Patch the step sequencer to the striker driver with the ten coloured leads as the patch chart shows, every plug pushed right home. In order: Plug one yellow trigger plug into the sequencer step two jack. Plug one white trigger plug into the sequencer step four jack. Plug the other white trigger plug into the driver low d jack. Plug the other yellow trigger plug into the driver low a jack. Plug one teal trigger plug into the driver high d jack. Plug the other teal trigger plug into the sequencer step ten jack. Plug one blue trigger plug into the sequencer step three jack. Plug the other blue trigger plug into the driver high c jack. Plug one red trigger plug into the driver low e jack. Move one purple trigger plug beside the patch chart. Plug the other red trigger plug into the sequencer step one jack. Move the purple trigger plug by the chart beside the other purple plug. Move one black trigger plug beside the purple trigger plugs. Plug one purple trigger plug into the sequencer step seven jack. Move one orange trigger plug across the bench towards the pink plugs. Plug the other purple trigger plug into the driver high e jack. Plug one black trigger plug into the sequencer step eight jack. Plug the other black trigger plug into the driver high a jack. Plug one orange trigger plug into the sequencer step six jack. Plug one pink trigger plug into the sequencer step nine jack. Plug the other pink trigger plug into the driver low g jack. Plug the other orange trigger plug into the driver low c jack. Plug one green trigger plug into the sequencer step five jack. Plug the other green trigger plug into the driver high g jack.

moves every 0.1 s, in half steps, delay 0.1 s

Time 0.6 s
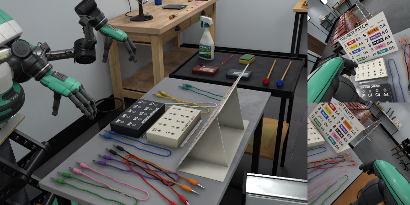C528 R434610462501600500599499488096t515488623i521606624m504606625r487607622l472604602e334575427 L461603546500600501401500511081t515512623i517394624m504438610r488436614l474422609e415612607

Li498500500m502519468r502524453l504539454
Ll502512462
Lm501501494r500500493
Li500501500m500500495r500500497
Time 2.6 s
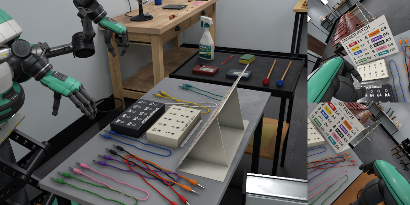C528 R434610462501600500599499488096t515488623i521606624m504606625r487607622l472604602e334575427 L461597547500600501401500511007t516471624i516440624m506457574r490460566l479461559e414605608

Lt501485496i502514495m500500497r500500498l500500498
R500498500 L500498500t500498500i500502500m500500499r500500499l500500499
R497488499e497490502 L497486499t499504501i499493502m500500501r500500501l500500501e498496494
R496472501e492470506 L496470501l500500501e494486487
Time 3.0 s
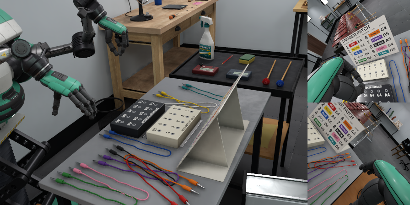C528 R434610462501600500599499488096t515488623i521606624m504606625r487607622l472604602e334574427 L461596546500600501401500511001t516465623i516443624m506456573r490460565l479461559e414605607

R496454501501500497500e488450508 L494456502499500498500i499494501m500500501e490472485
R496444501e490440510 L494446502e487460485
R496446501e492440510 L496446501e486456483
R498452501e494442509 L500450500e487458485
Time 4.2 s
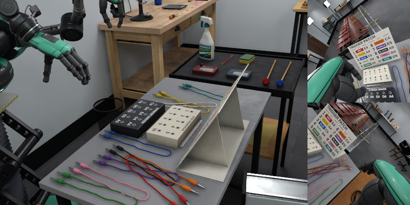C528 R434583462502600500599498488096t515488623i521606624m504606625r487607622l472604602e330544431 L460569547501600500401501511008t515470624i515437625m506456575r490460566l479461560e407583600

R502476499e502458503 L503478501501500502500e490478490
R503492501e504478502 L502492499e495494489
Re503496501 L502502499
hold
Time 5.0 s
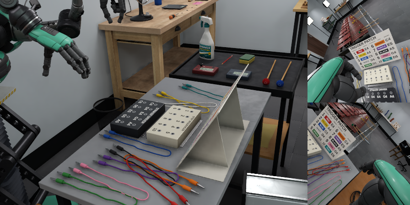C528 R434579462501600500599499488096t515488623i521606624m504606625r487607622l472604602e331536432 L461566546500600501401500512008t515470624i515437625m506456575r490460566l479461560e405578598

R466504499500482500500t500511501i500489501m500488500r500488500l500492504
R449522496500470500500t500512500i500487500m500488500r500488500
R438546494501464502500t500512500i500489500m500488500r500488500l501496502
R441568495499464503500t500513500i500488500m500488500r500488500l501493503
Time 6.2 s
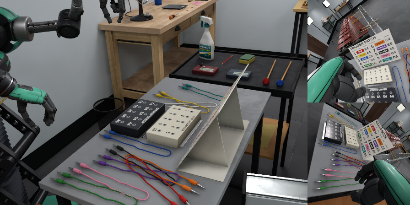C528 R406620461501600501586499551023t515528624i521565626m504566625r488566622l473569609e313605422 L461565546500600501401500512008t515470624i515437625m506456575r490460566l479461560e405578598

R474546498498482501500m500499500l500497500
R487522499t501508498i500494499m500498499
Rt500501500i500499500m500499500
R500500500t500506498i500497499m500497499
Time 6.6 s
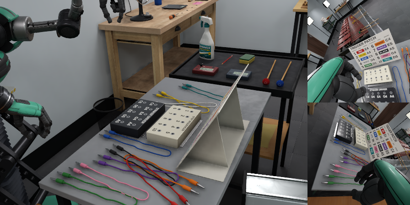C528 R402627461501600500581500558016t516531624i521561625m504564625r488564622l473566609e309611425 L461565546500600501401500512008t515470624i515437625m506456575r490460566l479461560e405578598

Rt499498501i500503500m500500501
B500500499
Rm500501500 B500500493
B500500481
B500500466
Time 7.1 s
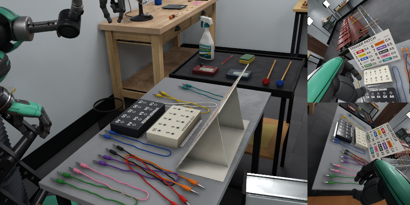C528 R402627460500600500582500557018t515530624i521563625m504563626r488564622l473566609e309611425 L461565546500600501401500512008t515470624i515437625m506456575r490460566l479461560e406578597

B500500453
B500500442
B500500433
B500500426
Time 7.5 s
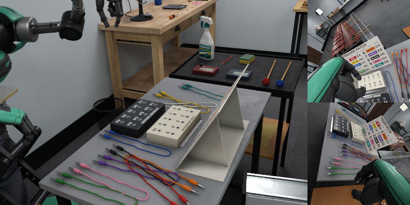C528 R390627451500600500589500547018t515530624i521563625m504563625r488564622l473566609e293610427 L460565528500600501403500525008t515470624i515437625m506456575r490460566l479461560e411578586

B500500423
B500500423
B500500425
B500500430
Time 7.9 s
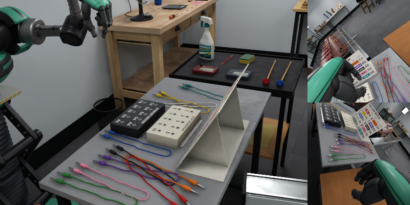C528 R368627437500600500596500526018t515530624i521563625m504563625r488564622l473566609e268611435 L452565498500600501411500545008t515470624i515437625m506456575r490460566l479461560e418578565

B500500438
B500500449
B500500462
B500500476
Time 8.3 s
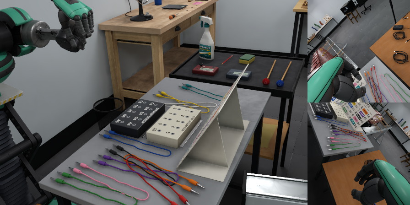C528 R347627430500600500600500509018t515530624i521563625m504563625r488564622l473566609e249611446 L441565474500600501420500560008t515470624i515437625m506456575r490460566l479461560e420578547

hold
B501505498
B502513501
B504523500
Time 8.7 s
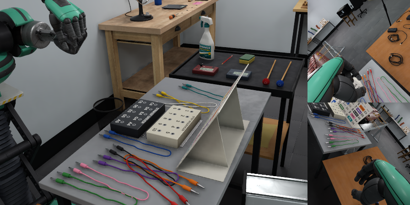C528 R343627429500600500600500504018t515530624i521563625m504563625r488564622l473566609e245611450 L438565469500600501423500564008t515470624i515437625m506456575r490460566l479461560e420578543

B505531500
B506539500
B507547501
B508554500
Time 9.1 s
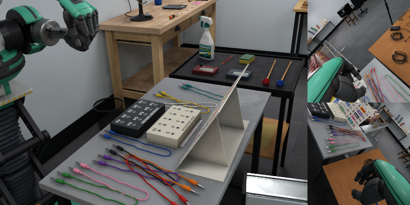C528 R352627438500600500600500504018t515530624i521563625m504563625r488564622l473566609e255611458 L448565477500600501423500564008t515470624i515437625m506456575r490460566l479461560e429578551

B509559500
B510564500
B511569500
B512572500
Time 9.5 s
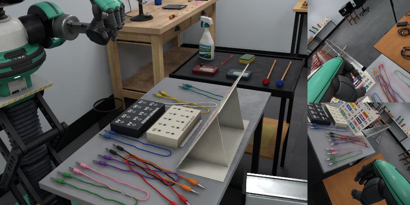C528 R370627454500600500600500504018t515530624i521563625m504563625r488564622l473566609e273611474 L466565494500600501423500564008t515470624i515437625m506456575r490460566l479461560e447578567

B512572500
B512572500
B511572499
R497500499 B511570499
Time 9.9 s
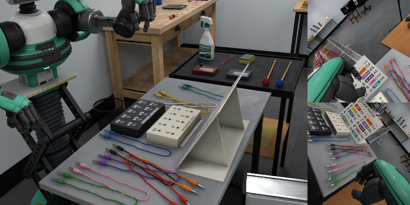C528 R396627476500600500600500504018t515530624i521563625m504563625r488564622l473566609e301610499 L492565516500600501423500564008t515470624i515437625m506456575r490460566l479461560e476578592

B510567500
B510562500
B509557500
B508550500
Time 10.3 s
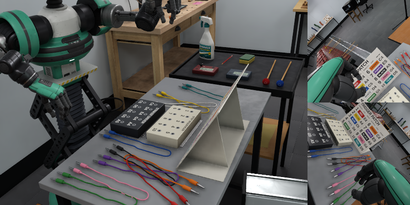C528 R414627493500600500600500504018t515530624i521563625m504563625r488564622l473566609e316611513 L510565533500600500423500564008t515470624i515437625m506456575r490460566l479461560e491578606

B507543500
B506535500
B504527500
B502518500
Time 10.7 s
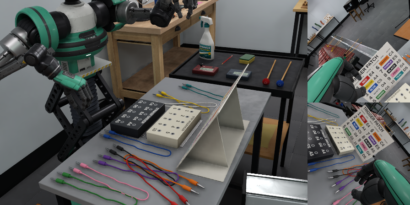C528 R428627505500600500600500504018t515530624i521563625m504563625r488564622l473566609e330611525 L524565545500600500423500564008t515470624i515437625m506456575r490460566l479461560e505578618

hold
hold
R494500495502500499500
R498500497
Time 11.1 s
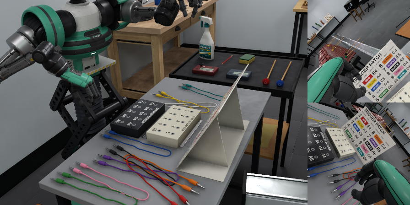C528 R432627508500600500600500504018t515530624i521563625m504563625r488564622l473566609e334611528 L528565548500600500423500564008t515470624i515437625m506456575r490460566l479461560e509578621

hold
hold
hold
hold
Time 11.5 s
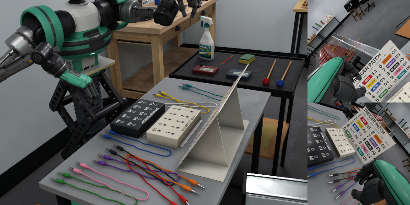C528 R431627508500600500600500504018t515530624i521563625m504563625r488564622l473566609e334611528 L527565548500600501423500564008t515470624i515437625m506456575r490460566l479461560e508578621

hold
L497514507500504500500e510510515
L495534518500512500500e522524536
L494562531498520501500e536540567
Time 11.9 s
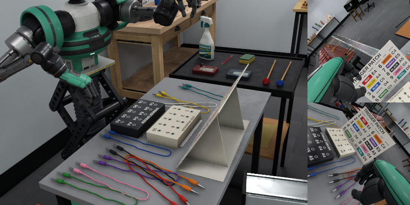C528 R431627508500600500600500504018t515530624i521563625m504563625r488564622l473566609e334611528 L527566548500600501424500565008t515470624i515437625m506456575r490460566l479461560e509579622

L491582540498526501500e537558582
L487594545499530503500e527572581
L484594545499532503500
L483590550499532503500
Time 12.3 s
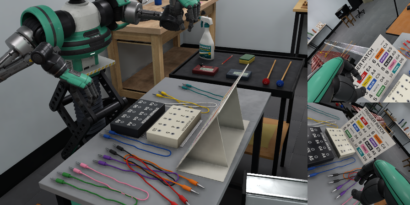C528 R431627508500600500600500504018t515530624i521563625m504563625r488564622l473566609e334611528 L525582555500600500436500577008t515470624i515437625m506456575r490460566l479461560e516590637

L482586558501532502500
L480580567500532500500
L480576570498532501500
L479574572499534503500
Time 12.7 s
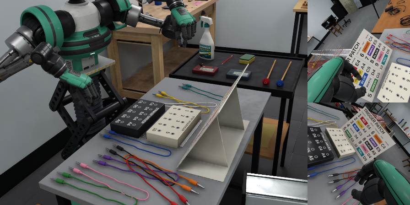C528 R431627508500600500600500504018t515530624i521563625m504563625r488564622l473566609e334610528 L521600567500600500455500589008t515470624i515437625m506456575r490460566l479461560e516605654

L479574572499534503500
L479574572501534502500
L479574572501534502500
L479574572501532502500
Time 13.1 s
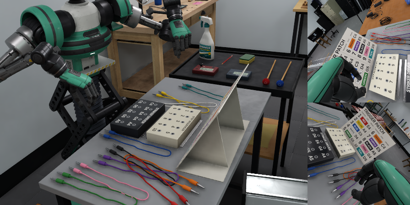C528 R431627508500600500600500504018t515530624i521563625m504563625r488564622l473566609e334610528 L516617584499600500481500598008t515470624i515437625m506456575r490460566l479461560e510614681

L478574574499532503500
L476574572499534503500
L478576571501534502500
L478576571501532502500
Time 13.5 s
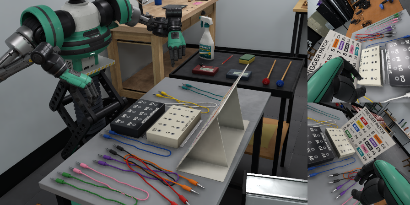C528 R431627508500600500600500504018t515530624i521563625m504563625r488564622l473566609e334610528 L511633599498600499505501600008t515470624i515437625m506456575r490460566l479461560e500612702

L479576572502532503500
L479576572502534503500
L480578570501534502500
L479584565503534501500
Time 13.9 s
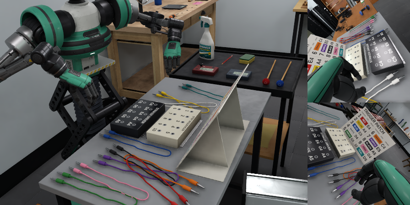C528 R431627508500600500600500504018t515530624i521563625m504563625r488564622l473566609e334610528 L508646612496600500525500597008t515470624i515437625m506456575r490460566l479461560e493608713

L480588560503532501500
L482588556503532501500
L483586550501532502500
L487568538501526502500
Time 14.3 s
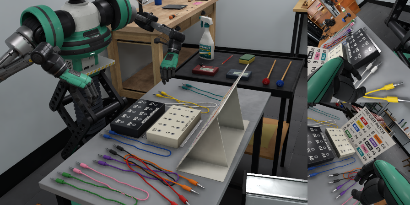C528 R431627508500600500600500504018t515530624i521563625m504563625r488564622l473566609e334610528 L504664624496600502547500588008t515470624i515437625m506456575r490460566l479461560e484611718

L491546526503518501500
L495522513
L499508506
hold
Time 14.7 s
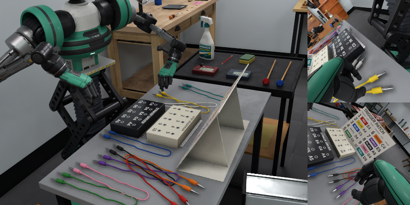C528 R431627508500600500600500504018t515530624i521563625m504563625r488564622l473566609e334610528 L502675630496600503559500581008t515470624i515437625m506456575r490460566l479461560e483612719

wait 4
L502500499
hold
hold
hold
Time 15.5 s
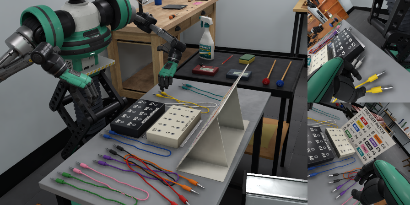C528 R431627508500600500600500504018t515530624i521563625m504563625r488564622l473566609e334610528 L502675630496600504559499581008t515470624i515437625m506456575r490460566l479461560e483612718

L488506501498502501500
L478516503498504501500
L469524504
L467526505499504498500
L476526504
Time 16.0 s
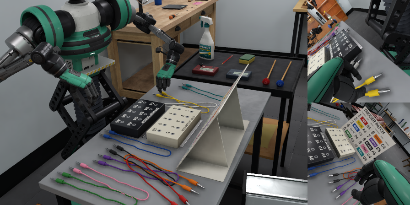C528 R431627508500600500600500504018t515530624i521563625m504563625r488564622l473566609e334610528 L498678631495600503560500580008t515470624i515437625m506456575r490460566l479461560e481613719

L488526501500502500500
L499522498
L502516499
hold
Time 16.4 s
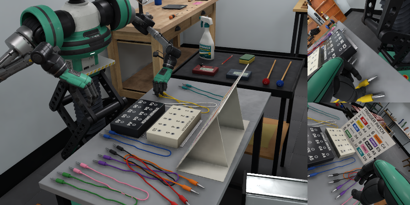C528 R431627508500600500600500504018t515530624i521563625m504563625r488564622l473566609e334610528 L495683631496600503561500579008t515470624i515437625m506456575r490460566l479461560e480615719

hold
hold
L500502500
hold
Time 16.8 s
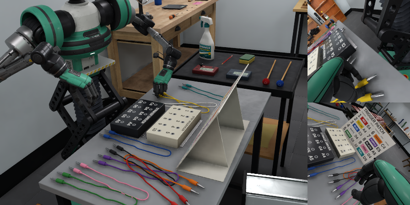C528 R431627508500600500600500504018t515530624i521563625m504563625r488564622l473566609e334610528 L495684631496600503561500579008t515470624i515437625m506456575r490460566l479461560e479615719

L500504500
hold
L500504500
hold
Lt500499500
hold
Lt500497500i500502500
Lt500495500i500504500
hold
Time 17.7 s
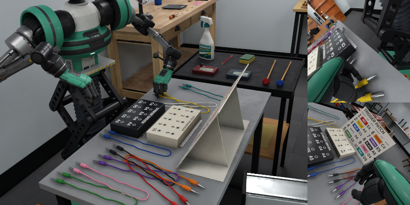C528 R431627508500600500600500504018t515530624i521563625m504563625r488564622l473566609e334610528 L495684631496600503561500579008t515470625i515438625m506456575r490460566l479461560e479615719

Lt500494500i501505500
Lt500493499i501505500
Li500501500
Li500503499r500500499
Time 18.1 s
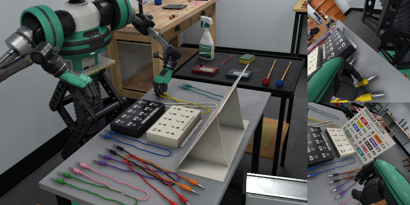C528 R431627508500600500600500504018t515530624i521563625m504563625r488564622l473566609e334610528 L496684631496600503561500579003t515468625i516442626m506456574r490460566l479461560e480615719

L498506501t500489497i501509497m500500498r500500498l500500498
Lt501484495i503514495m500500497r500500497l501500497
Lt501484494i502514494m500500497r500500497
Lt501483494i502514494m500500497r500500497l501499497
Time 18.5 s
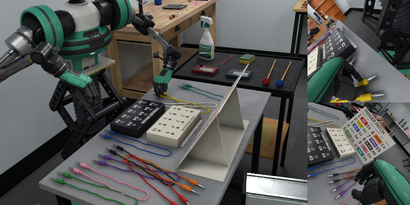C528 R431627508500600500600500504018t515530624i521563625m504563625r488564622l473566609e334610528 L496684631496600503561500579002t515467625i517443625m506456572r490460564l479461557e480615719

Li502514495m500500497r500500497
Lm500500497r500500497l500500498
Lm500500497r500500497l500500498
L500504500499500503500
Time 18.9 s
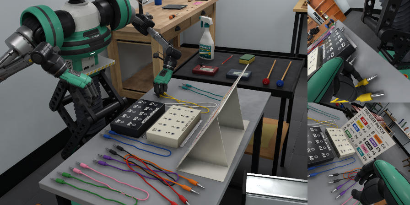C528 R431627508500600500600500504018t515530624i521563625m504563625r488564622l473566609e334610528 L495684631496600503561500579002t515467624i516443625m506456569r490460561l479460555e479615719

L502504499507500510500t502483495m500500497r500499497l500499498
L502504496512500518500
L505504494518500526500
L505506494521500531500m500500497r499499498l500499498
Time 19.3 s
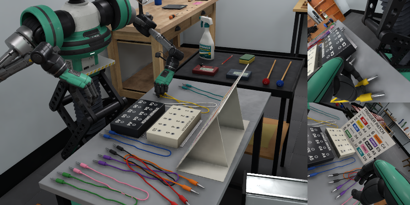C528 R431627508500600500600500504018t515530624i521563625m504563625r488564622l473566609e334610528 L496684631485598511561500579002t515466625i516443625m506456566r490459558l479459552e483618714

L505506494524500532500
L505506494524500532500
L505508494525500534500m500499499r500498499
L505508494524502535500
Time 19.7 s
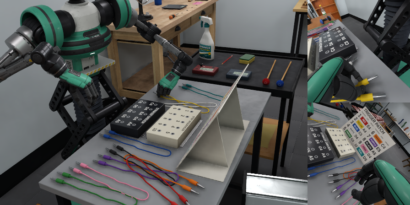C528 R431627508500600500600500504018t515530624i521563625m504563625r488564622l473566609e334610528 L497684631467591525561500579002t516466625i516443625m507456563r490458556l478459551e488623706

L505508494523502533500
L505508494523500530500
L504508495524500527500
L502508496519500524500
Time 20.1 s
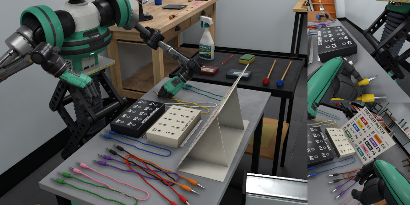C528 R431627508500600500600500504018t515530624i521563625m504563625r488564622l473566609e334610528 L497684630448576540561501579002t517466625i516443626m507455563r490457555l478459551e492629694

L501506497510500515500
Le509500492
L500502500
hold
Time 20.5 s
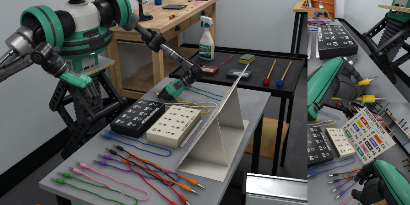C528 R431627508500600500600500504018t515530624i521563625m504563625r488564622l473566609e334611528 L497685630442568544561501579002t517466625i516443626m507455563r490457555l478459551e494631688

hold
L500498500t499484495
L500490500
L500474500e508484512
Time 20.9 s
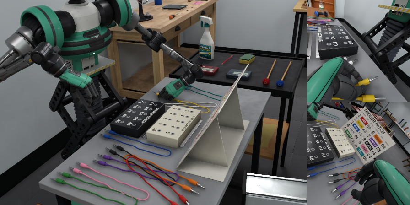C528 R431627508500600500600500504018t515530624i521563625m504563625r488564622l473566609e334611528 L497684630442568544561501579002t516466625i516443626m507455563r490457555l478459551e494631689

L501456497498500497500e518472519
L504440488492500488500e517468525
L507432478486500480500e513470525
L510428469482500474500
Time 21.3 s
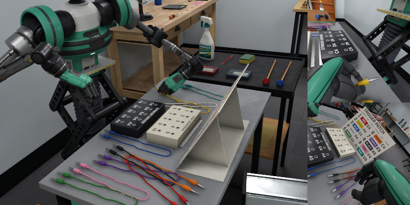C528 R431627508500600500600500504018t515530624i521563625m504563625r488564622l473566609e334610528 L498673627448575541562500579002t515466625i516443626m507455563r490457555l478459551e497625693

L511428463478500471500
L511428463477500470500
L511430463477500470500
L510434462477500470500
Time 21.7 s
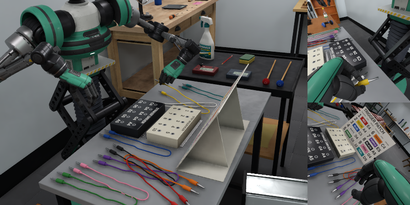C528 R431627508500600500600500504018t515530624i521563625m504563625r488564622l473566609e334610528 L501661620464588530562499578002t515466625i516443626m507455563r490457555l478459551e499620696

L512440458477502470500
L517456450476502468500
L518472442476500468500
L521486435477500470500
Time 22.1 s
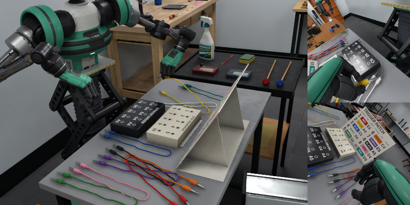C528 R431627508500600500600500504018t515530624i521563625m504563625r488564622l473566609e334610528 L504650610485598514563499578002t515466625i516443626m507455563r490457555l478459551e501618697

L521492432477502470500
L521494432476502468500
L521494432476500468500
L521494432474500469500
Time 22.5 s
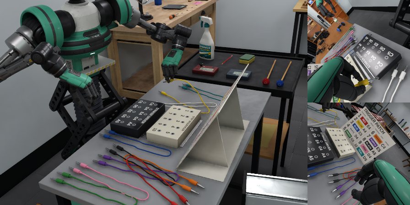C528 R431627508500600500600500504018t515530624i521563625m504563625r488564622l473566609e334610528 L510649595507600497563498578002t515466625i516443626m507455563r490457555l478459551e502621691

L521496432474502469500
L523496431475502466500t502484495i502515494
L522496429475502466500
L520496430476502468500
